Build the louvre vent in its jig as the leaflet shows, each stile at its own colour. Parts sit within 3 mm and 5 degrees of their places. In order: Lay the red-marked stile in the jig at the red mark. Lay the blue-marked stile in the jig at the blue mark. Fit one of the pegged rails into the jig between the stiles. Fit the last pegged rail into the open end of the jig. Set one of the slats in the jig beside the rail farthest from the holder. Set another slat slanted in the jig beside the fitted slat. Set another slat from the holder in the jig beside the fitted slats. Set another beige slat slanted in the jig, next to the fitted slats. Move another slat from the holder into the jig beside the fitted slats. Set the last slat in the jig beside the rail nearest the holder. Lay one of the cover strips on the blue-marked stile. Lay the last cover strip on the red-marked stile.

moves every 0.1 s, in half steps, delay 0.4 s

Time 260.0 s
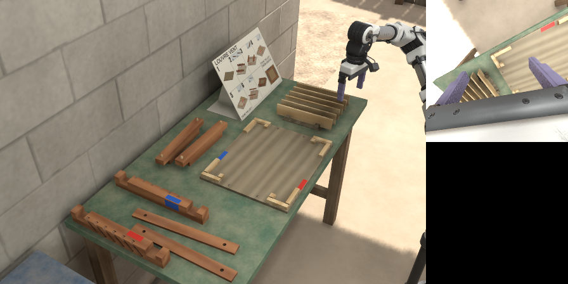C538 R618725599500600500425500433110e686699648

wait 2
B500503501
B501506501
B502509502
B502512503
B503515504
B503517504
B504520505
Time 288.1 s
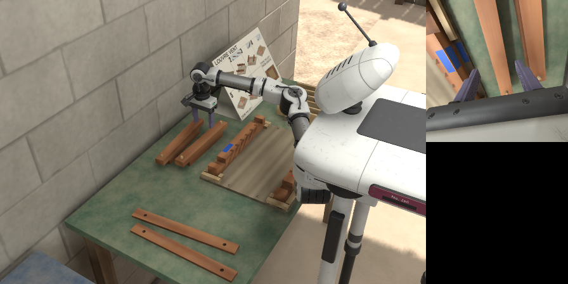C538 R484771624501600500418500557064e566725589

R502540501
R502560501
R500568500
R500572500
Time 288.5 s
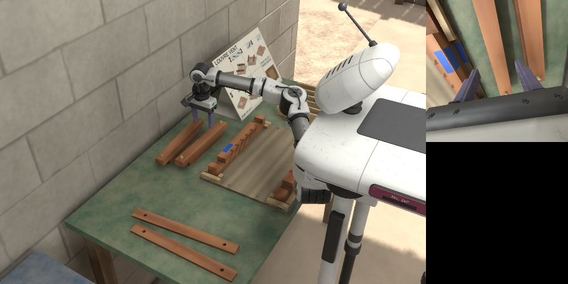C538 R484772624500600501418500557064e565725589

R500570500
R500558500
R500542500500500500460
R500522500500500500460
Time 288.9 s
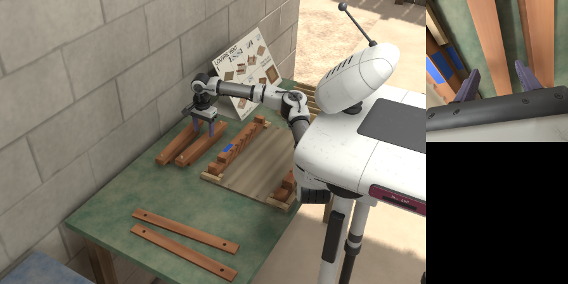C538 R484784624501600500418500557064e567730590

R500508500500500500460
hold
hold
R500500500500500500460
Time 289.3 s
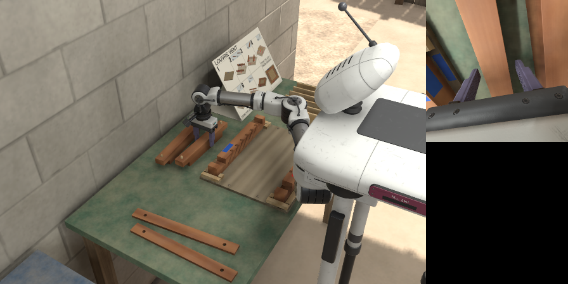C538 R484795624501600500418500557064e567736591

R500500500500500500460
hold
R500496500
R500476500
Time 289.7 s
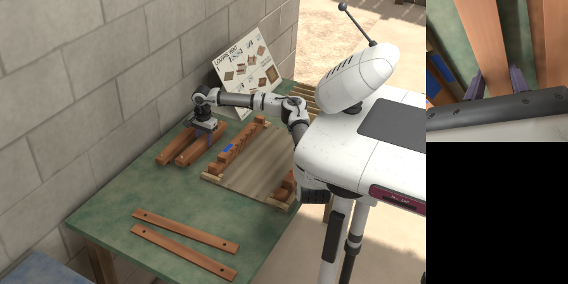C538 R484796624501600500418500557039e567737591

R502452497500502500500
R510424487500510500500
R521410473500520500500
R539420449500538500500
R556444426499552502500
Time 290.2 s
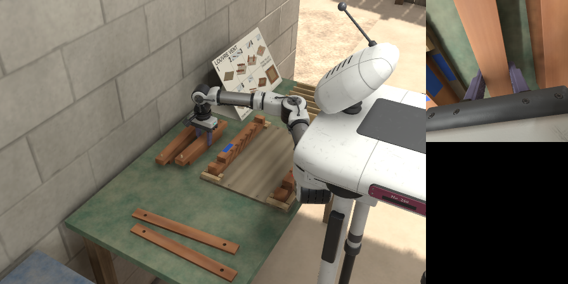C538 R484793624501600500418500557039e567736591

R568470413497562501500
R571486410498564499500
R572494408498566499500
R570496407497566501500
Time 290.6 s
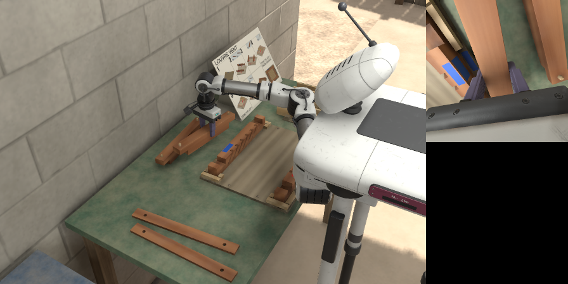C538 R490777616501600501431500573040e573727589

R572494408497566501500
R572494408498566499500
R573496406498566499500e572476460
R570498407500566500500e571504469
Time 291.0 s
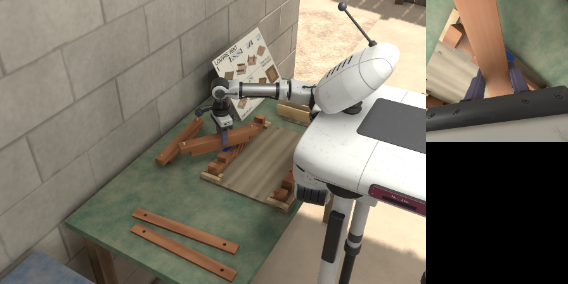C538 R504775598501600501472499596040e590721585

R566502414499562502500e567510469
R560508422497556501500e558498463
R544518440497542501500
R526524462498526499500
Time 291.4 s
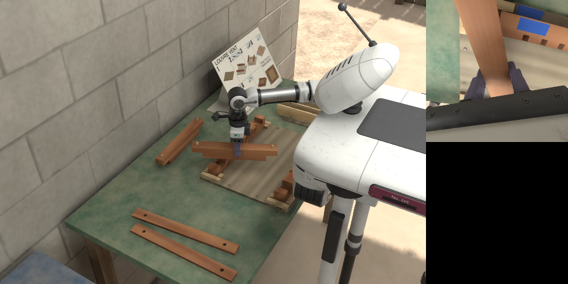C538 R519774578501600501519499598040e606715577

R511518483498512499500
R503506495500504500500
hold
hold
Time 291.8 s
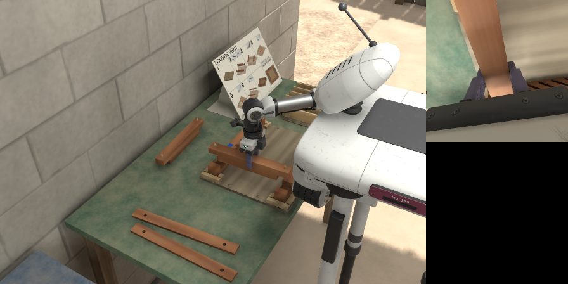C538 R529776564500600500552500585040e618715570

R502500501
R502502501498500499500
R503506499
R500508500
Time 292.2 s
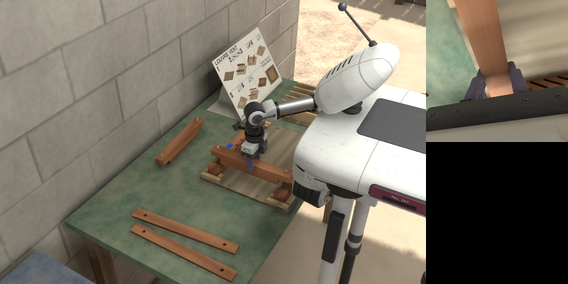C538 R530778563501600500555500584040e619715570

R500506500
R496502502
R496502502
R499506502
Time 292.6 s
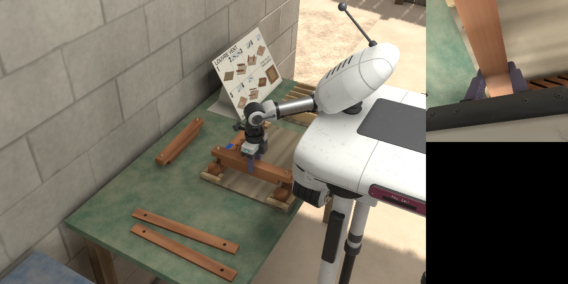C538 R530779563501600499555500584040e619715570

R500510500498500503500
R500512500495500504500
R498512499492500505500
R498512499492500505500
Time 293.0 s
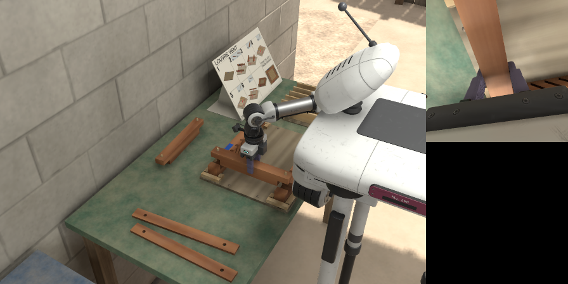C538 R530780563501600499555500584040e619716571

R498512499492500505500
R499510497492500505500
R501508498493498503500
R501510498496498502500
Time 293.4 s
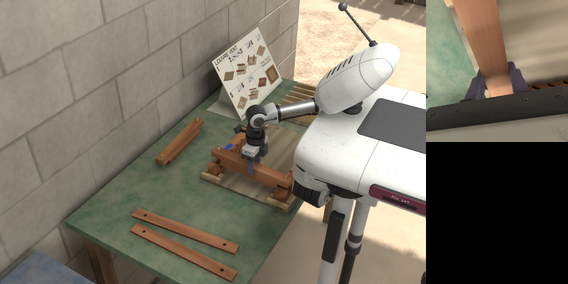C538 R530783563498600496555505584039e621718570

R500508500
R502510501
R500498500500500500500
hold
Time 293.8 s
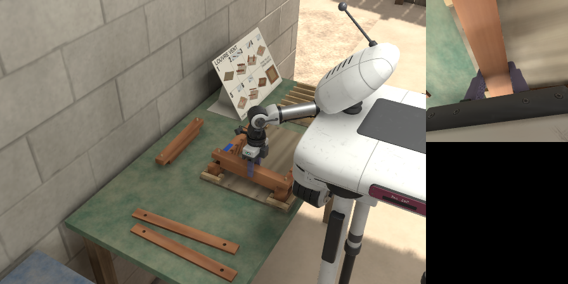C538 R530785563495600492555510583039e623722570

hold
hold
hold
hold
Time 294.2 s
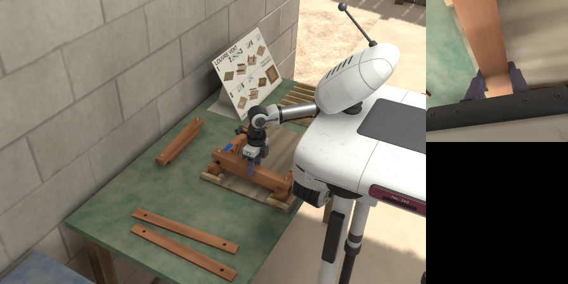C538 R530785563495599491555510583040e623723570

R500484500
R500470500
R500466500502500497500
R500472500507498493500
R502482501509498489500
R502488501507500488500
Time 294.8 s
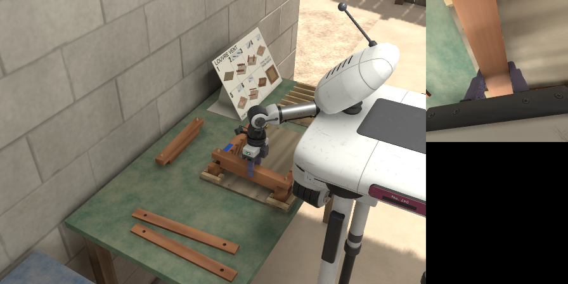C538 R530785563495600491555510583040e623722570

R502494501505500492500
hold
hold
hold
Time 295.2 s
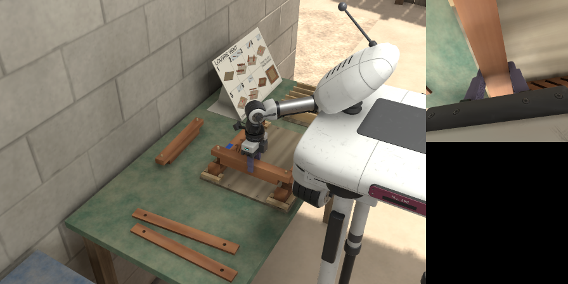C538 R530779563500600495555504584039e620716570

R500500500
R501504498
R501506498502500501500
R501508498
R500506500
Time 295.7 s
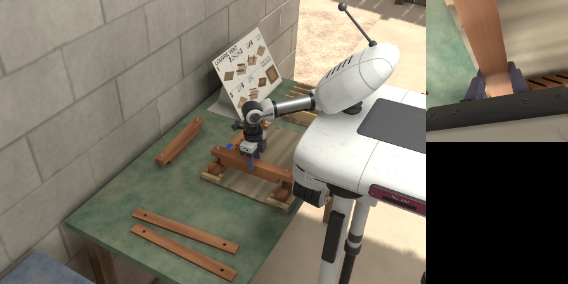C538 R530778563504600497555500584040e618714571

R497504501
R496502502
R497506501499500502500
R500508500498500503500
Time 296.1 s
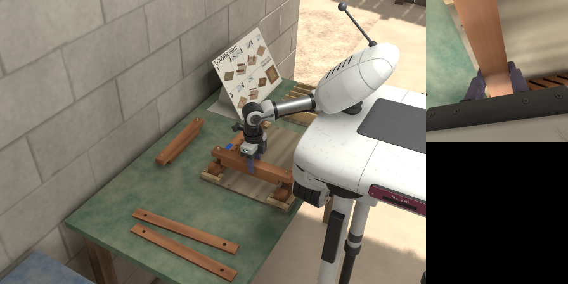C538 R531780563504600498555500584040e618714571

R500510500497500505500
R500510500494500506500
R499510497493500507500
R499510497492500505500
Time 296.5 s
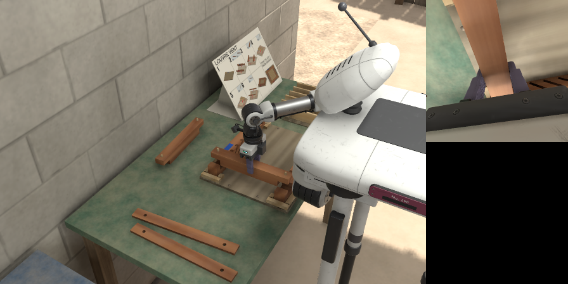C538 R530781563504600498555500584040e618715571

R501510498492500505500
R500510500495500504500
R500510500
R500506500
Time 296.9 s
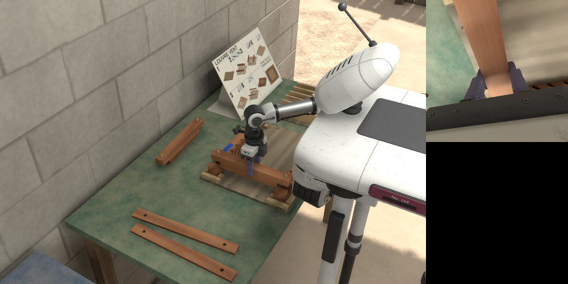C538 R530784563499600494555506583040e620719571

R502502501
R503502502501500498500
R503504502505500496500
R502506501509502494500
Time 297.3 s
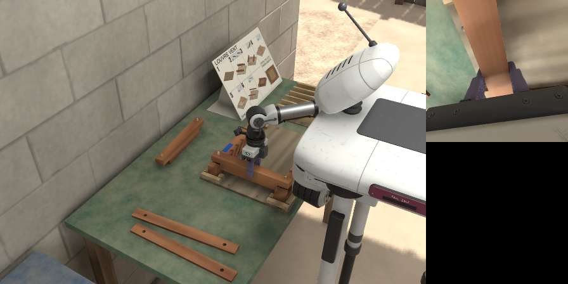C538 R530786563497599490555510583040e622722571

R499508502511502493500
R500510500511500493500
R500510500
R500510500503500499500
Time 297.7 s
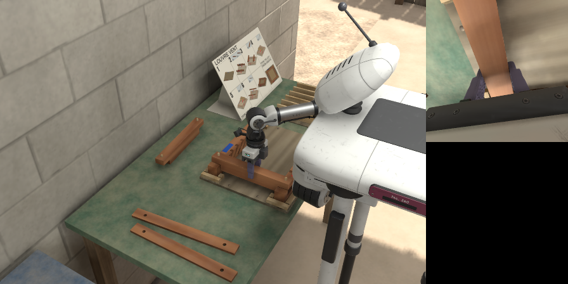C538 R530787563498600491554508584040e621722571

R500510500
R500510500
R500510500
R500510500
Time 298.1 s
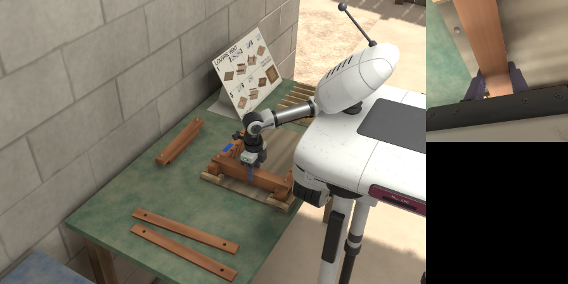C538 R530789563503600498555500584040e618718573

R500508500
R500504500
hold
hold
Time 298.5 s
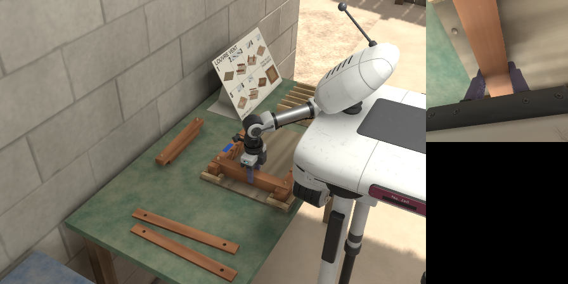C538 R530792563503600499555500584040e617719573

R500498500
hold
hold
hold
R500500500500500500516
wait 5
R500496500
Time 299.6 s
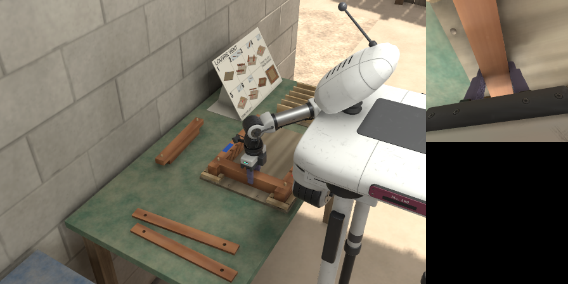C538 R530793563502600499555500584040e617720573

R500478500
R492460505500504500500
R475448522500514500500
R452446539500528500503e460486520
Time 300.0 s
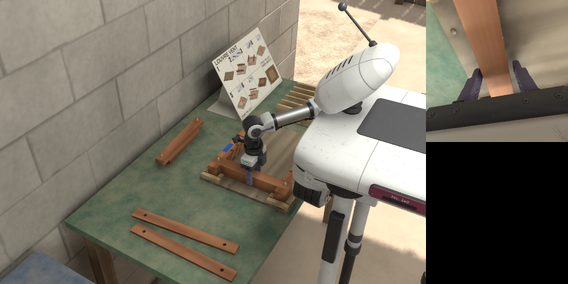C538 R530793563502600499555500584056e617720573

R430458555500540500500e438490532
R415472567500548500500e421500540
R408480575502552501500e414498536
R407480577502554501503e415506534
